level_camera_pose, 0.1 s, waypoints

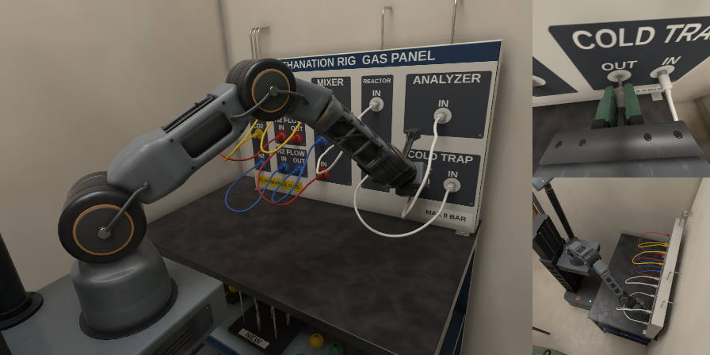R 352 349 796, 62 52 60, 76 -18 -63, 14. Base. Camera 485, -3 35 94, 100 10 0
R588587449562552560576482437014 B500500500

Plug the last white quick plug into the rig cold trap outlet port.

R593587455561552560576483437000 B500500499
